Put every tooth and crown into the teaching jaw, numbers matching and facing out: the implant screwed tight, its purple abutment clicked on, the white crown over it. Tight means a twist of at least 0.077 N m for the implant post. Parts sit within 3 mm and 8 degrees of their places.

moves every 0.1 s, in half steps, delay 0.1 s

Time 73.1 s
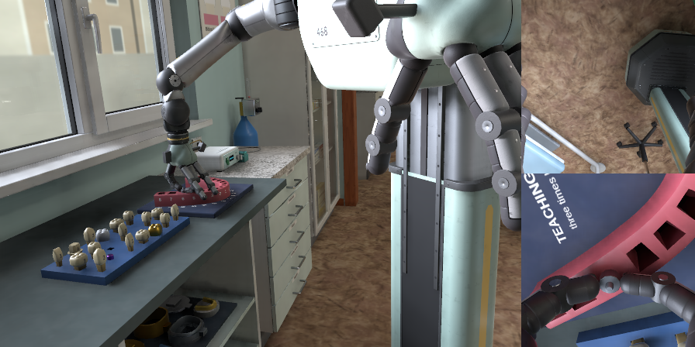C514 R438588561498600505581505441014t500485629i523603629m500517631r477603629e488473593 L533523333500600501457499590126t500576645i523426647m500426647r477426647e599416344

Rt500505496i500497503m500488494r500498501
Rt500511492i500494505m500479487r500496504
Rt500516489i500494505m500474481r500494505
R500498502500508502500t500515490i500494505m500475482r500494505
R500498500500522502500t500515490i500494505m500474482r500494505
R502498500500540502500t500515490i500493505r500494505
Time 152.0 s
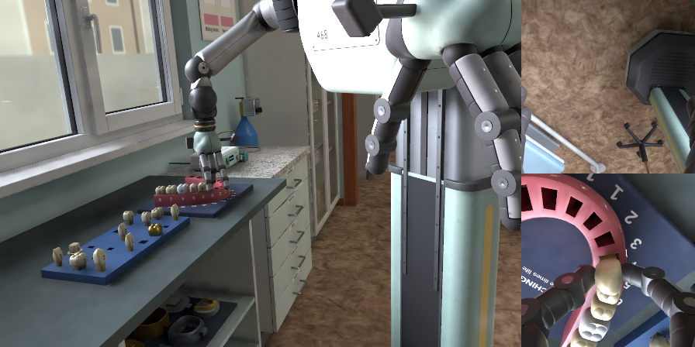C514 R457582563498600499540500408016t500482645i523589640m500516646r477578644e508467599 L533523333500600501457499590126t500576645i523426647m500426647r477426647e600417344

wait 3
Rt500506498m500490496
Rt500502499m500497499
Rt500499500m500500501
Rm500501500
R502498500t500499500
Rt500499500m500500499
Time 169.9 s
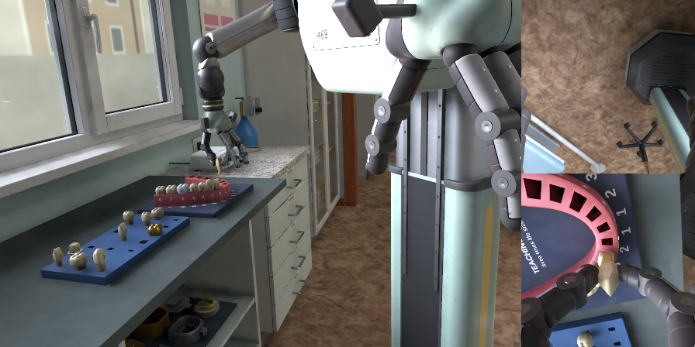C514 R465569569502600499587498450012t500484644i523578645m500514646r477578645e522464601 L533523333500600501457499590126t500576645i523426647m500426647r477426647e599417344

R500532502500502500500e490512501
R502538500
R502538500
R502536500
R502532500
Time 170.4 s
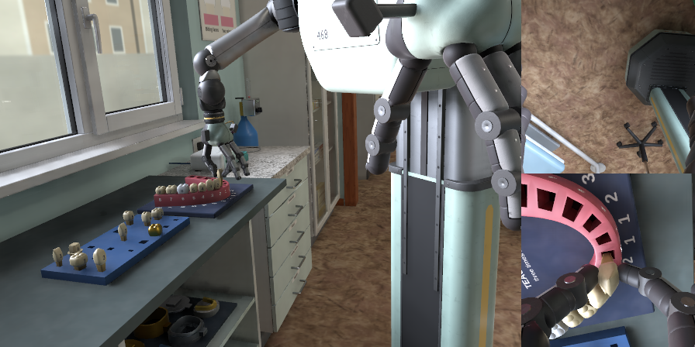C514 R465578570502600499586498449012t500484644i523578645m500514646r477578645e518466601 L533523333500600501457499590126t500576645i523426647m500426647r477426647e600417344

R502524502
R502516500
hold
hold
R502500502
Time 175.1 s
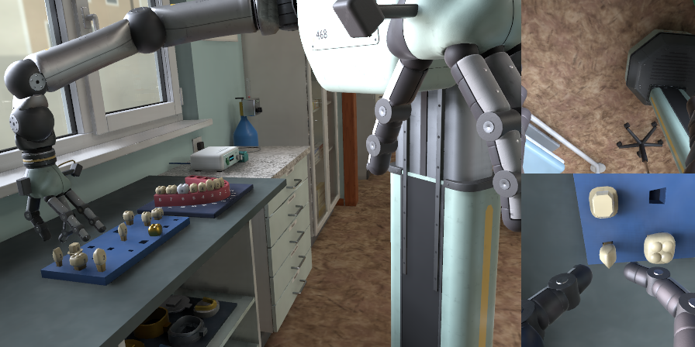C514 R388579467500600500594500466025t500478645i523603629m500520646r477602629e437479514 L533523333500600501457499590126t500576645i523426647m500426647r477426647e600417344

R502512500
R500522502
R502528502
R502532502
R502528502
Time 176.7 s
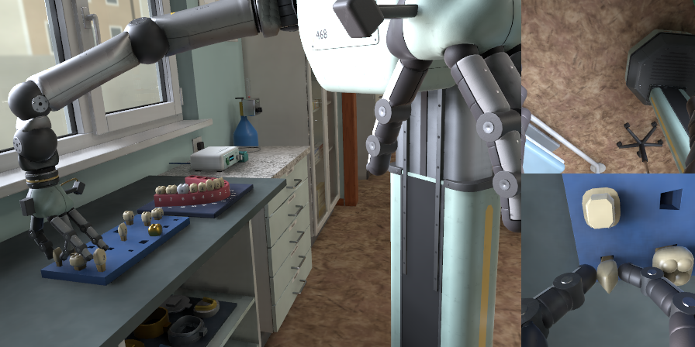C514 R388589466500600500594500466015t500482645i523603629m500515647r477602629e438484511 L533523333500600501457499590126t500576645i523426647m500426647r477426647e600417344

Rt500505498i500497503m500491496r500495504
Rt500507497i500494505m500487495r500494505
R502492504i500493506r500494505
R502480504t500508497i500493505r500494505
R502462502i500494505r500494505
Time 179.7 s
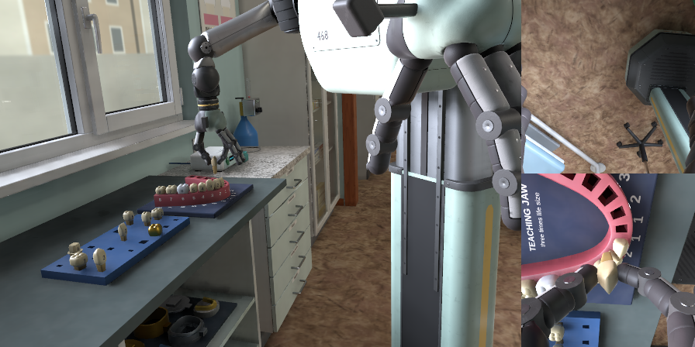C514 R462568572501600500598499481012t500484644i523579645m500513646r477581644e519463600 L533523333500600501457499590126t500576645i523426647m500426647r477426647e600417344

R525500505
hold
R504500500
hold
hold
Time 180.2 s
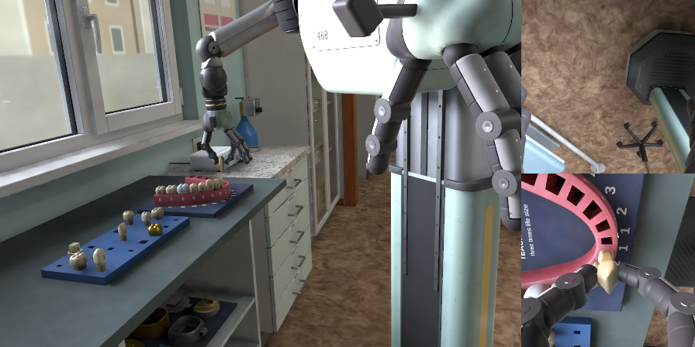C514 R466568573501600500598499482012t500484644i523579645m500513646r477581644e524462600 L533523333500600501457499590126t500576645i523426647m500426647r477426647e600417344

R502506500
R502516500
R502526500500498502500
R502532502
R502538500
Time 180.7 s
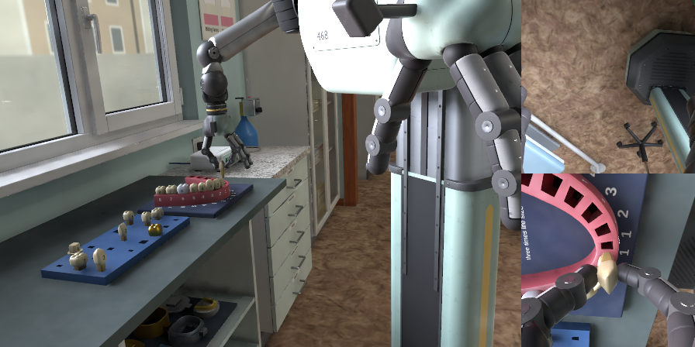C514 R466573573501600500598499483012t500484644i523579645m500513646r477581644e523462601 L533523333500600501457499590126t500576645i523426647m500426647r477426647e600417344

R500540500e486514502
R500536500
R502532500
R502524500
R502516500
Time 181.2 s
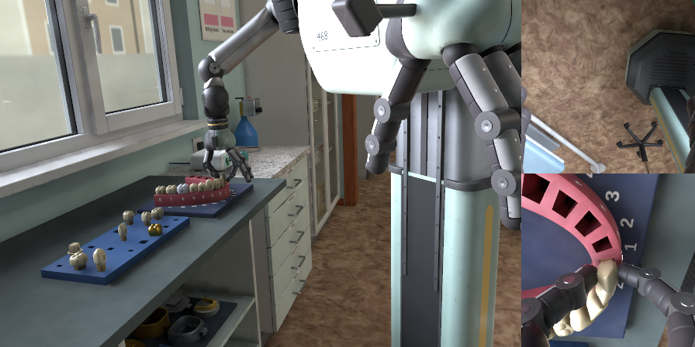C514 R466583573501600500598499483012t500484644i523579645m500513646r477581644e518465601 L533523333500600501457499590126t500576645i523426647m500426647r477426647e600417344

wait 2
Rt500506498m500491497r500499500
R502500502t500502499m500497499
Rt500499500m500501500r500501500
Rr500501500
Rt500499500m500501500
R502498500t500499500
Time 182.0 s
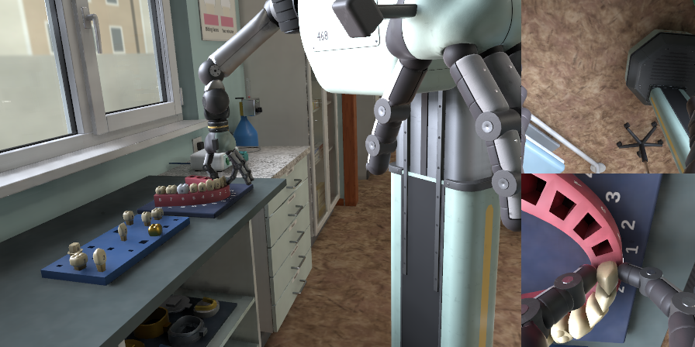C514 R466584573501600500599499483014t500483644i523579645m500515646r477581644e517465601 L533523333500600501457499590126t500576645i523426647m500426647r477426647e600417344

R502494500t500497500m500503500
R502490500t500496500m500504500
R502480500i500503499r500503499
R500468500i500513493m500503500r500511493
R488458498i500513492r500515490
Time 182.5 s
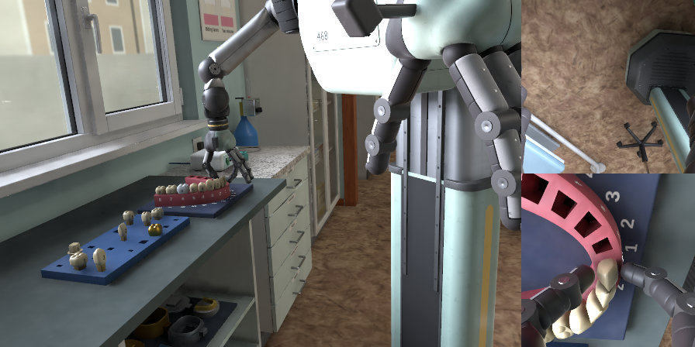C514 R466582573501600500599499483021t500479644i523580645m500519646r477582644e518465601 L533523333500600501457499590126t500576645i523426647m500426647r477426647e600417344

R472456487500502500500i500510493r500513491
R455466461500504500500t500499500i500510492m500501500r500511492e462512499
R441478433500504500500i500512490r500507494e429526493
R437490413500504500500r500505496e405528486
R442496404500506500500i500507494r500503497e401528478
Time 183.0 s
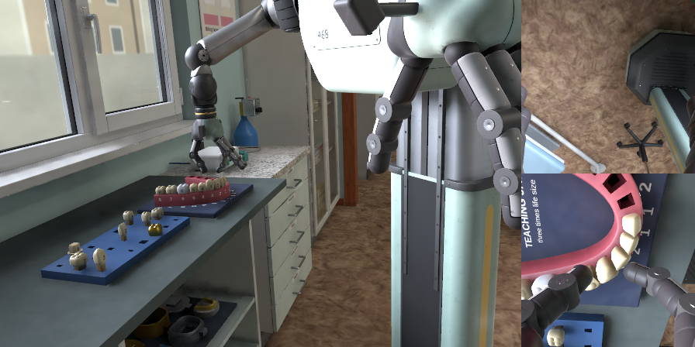C514 R457573565500600500598500481025t500478644i523595636m500520646r477600632e511466600 L533523333500600501457499590126t500576645i523426647m500426647r477426647e599417344

R447496398500506502500i500506495
R453498395500506500500
R451498399500506500500r500504496
R443500400498506500500
R440500405498508500500
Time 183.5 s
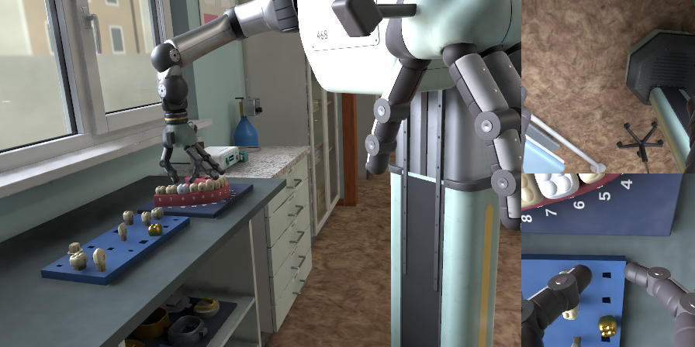C514 R442572538500600500597500475025t500478644i523602630m500521646r477600632e483473591 L533523333500600501457499590126t500576645i523426647m500426647r477426647e600417344

R436498405500508502500
R436500407500506502500
R438502407498504500500e419512419
R443504414500504500500
R448508424500504502500
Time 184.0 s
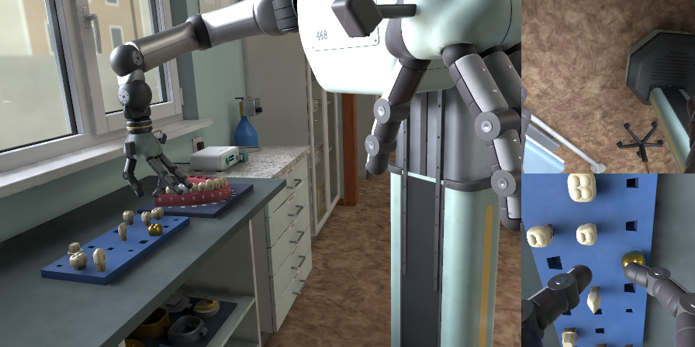C514 R424573512501600500595499469025t500478644i523602629m500521646r477600632e459478572 L533523333500600501457499590126t500576645i523426647m500426647r477426647e600417344

R460514438
R470520453500502502500
R482520472
R492520487
R498512496
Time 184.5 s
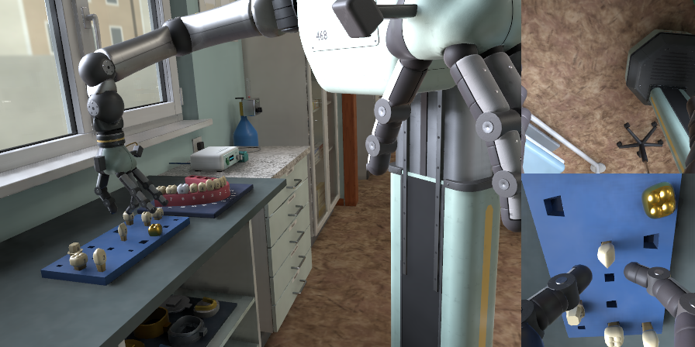C514 R414577497500600500594500467025t500478644i523602629m500521646r477600632e448481556 L533523333500600501457499590126t500576645i523426647m500426647r477426647e600417344

hold
hold
hold
R502504502498502500500
R502512502
R500522504
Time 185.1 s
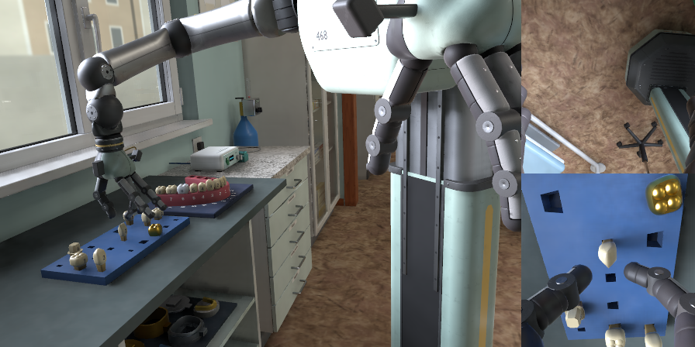C514 R413579496500600500594500466025t500478644i523602629m500521646r477600632e448482556 L533523333500600501457499590126t500576645i523426647m500426647r477426647e600417344

R500530502500500500500
R502530502
R502526500
R502520500
R502514502
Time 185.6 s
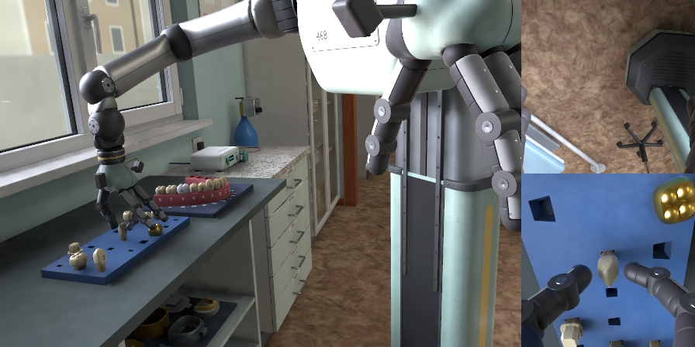C514 R413587496500600500594500466025t500478644i523602629m500521646r477600632e448485554 L533523333500600501457499590126t500576645i523426647m500426647r477426647e600417344

hold
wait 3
Rt500501500m500499500r500503497
Rt500504500m500496500
hold
Rt500504500m500496500r500503497
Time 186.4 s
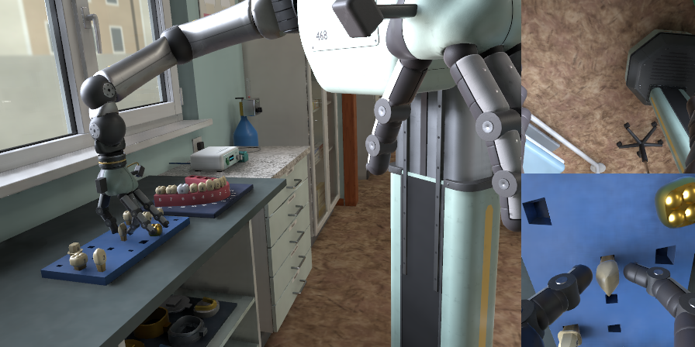C514 R413589496500600500594500466023t500478644i523602629m500520646r477600632e448486554 L533523333500600501457499590126t500576645i523426647m500426647r477426647e600417344

Rt500504500m500496500
Rt500504500m500496500
Rt500502500m500496499r500503497
Rt500504498i500497502m500491496r500500499
Rt500507497i500493506m500487495r500497503
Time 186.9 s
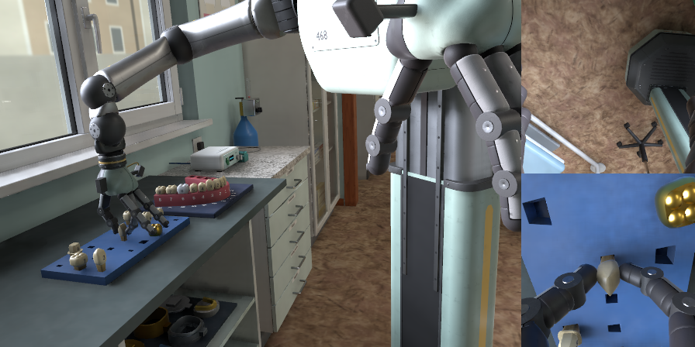C514 R413589496500600500594500466015t500483645i523602630m500516647r477599633e448486554 L533523333500600501457499590126t500576645i523426647m500426647r477426647e600417344

R502488502m500489495r500495504
R502474502t500508498i500494505m500488496r500495504
R500456500i500494505r500495504
R502442504i500494505r500496503
R512428515500498500500t500507497r500497502e504460518
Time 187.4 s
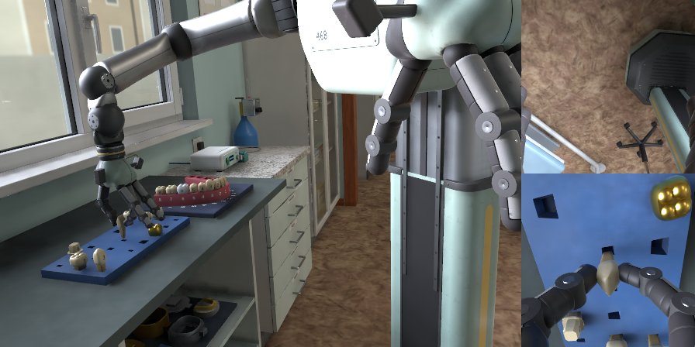C514 R413582496500600499594500466013t500483645i523593637m500514646r477591638e448484555 L533523333500600501457499590126t500576645i523426647m500426647r477426647e600417344

R522424530500494500500e510440529
R539440558500490498500i500498501e529446553
R555462582500486498500i500497502r500499501
R563482597500484500500
R565494601500484500500i500497502
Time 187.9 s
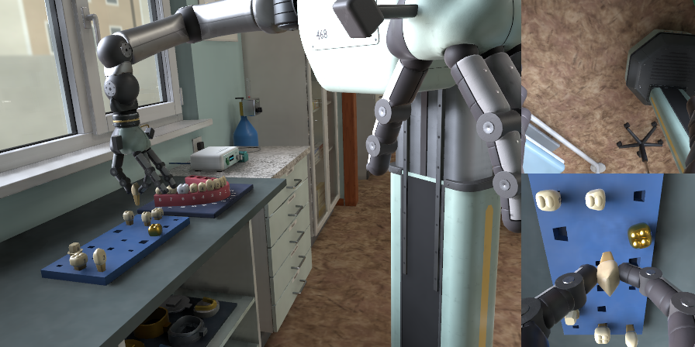C514 R422567510500600499597500474013t500483644i523588641m500514646r477589640e456473568 L533523333500600501457499590126t500576645i523426647m500426647r477426647e600416344

R565498599500482498500
R564498595500480498500i500499500r500501499
R564500595502480498500
R565500599502480500500
R561498597500482500500i500497502
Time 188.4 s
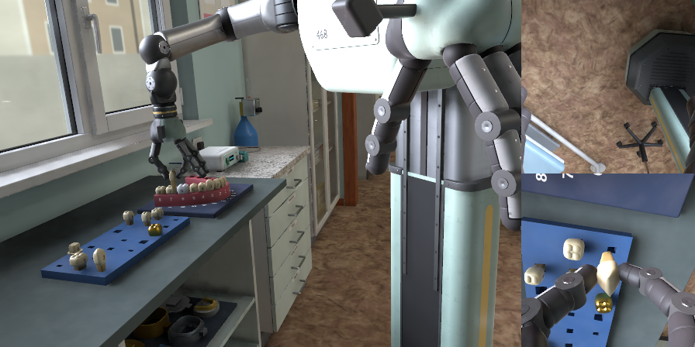C514 R439567537501600499600499492013t500483644i523585642m500514646r477585642e480473589 L533523333500600501457499590126t500576645i523426647m500426647r477426647e600416344

R559498599500482498500
R559500601502482498500e601470532
R559500597502484500500i500499500e596458522
R559498587502486500500
R558498573500488500500
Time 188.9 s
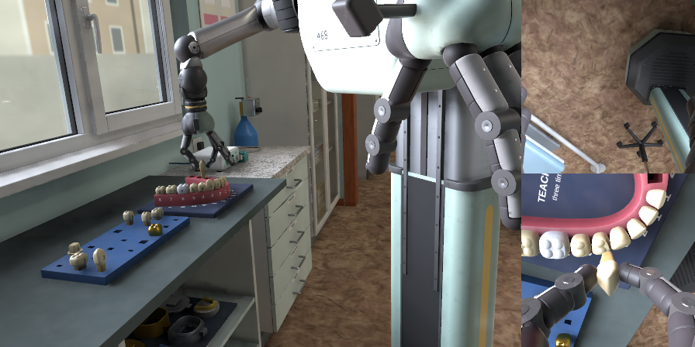C514 R455567564501600500600499508013t500483644i523582644m500514646r477585643e508467599 L533523334500600501457499590126t500576645i523426647m500426647r477426647e600417344

R550498562500492500500i500498501
R538500550500494500500
R527502537
R519502524500498500500e522500499
R510502513
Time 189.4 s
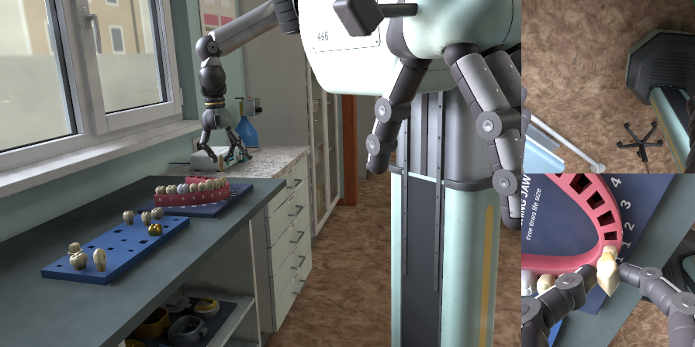C514 R466568577501600499599499514013t500483644i523580644m500514646r477585643e525461600 L533523333500600501457499590126t500576645i523426647m500426647r477426647e600417344

R504500503
hold
R502498500
hold
R502506500502500500500
R500516500502498498500
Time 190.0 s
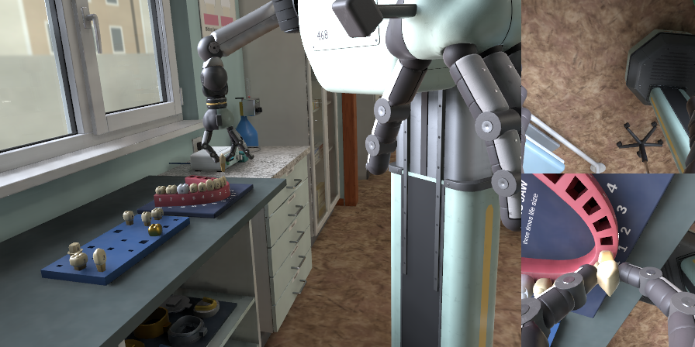C514 R466568578501600500599499515013t500483644i523580645m500514646r477585643e527461600 L533523333500600501457499590126t500576645i523426647m500426647r477426647e599417344

R500526500
R500534500502500500500
R502538500
R502538500
R502536500500500500500e482514500
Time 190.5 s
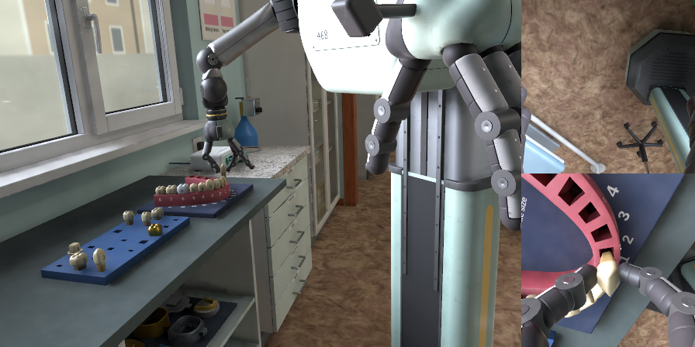C514 R466577578502600501599497515013t500483644i523580645m500514646r477585643e521463601 L533523333500600501457499590126t500576645i523426647m500426647r477426647e599417344

R502532500e484514500
R502524500e488510500
R502516502
R502508500
hold
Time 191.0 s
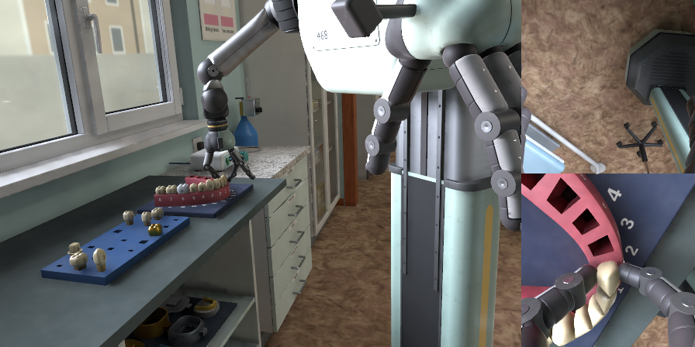C514 R466584578503600501599497515013t500484644i523580645m500514646r477585643e518465601 L533523333500600501457499590126t500576645i523426647m500426647r477426647e600417344

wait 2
Rt500504499m500494498r500502499
R502498500t500500501m500499500r500501500
Rt500499500m500501500
hold
Rt500499499m500501499r500499500
R502498500t500498500i500501499m500501500r500501500
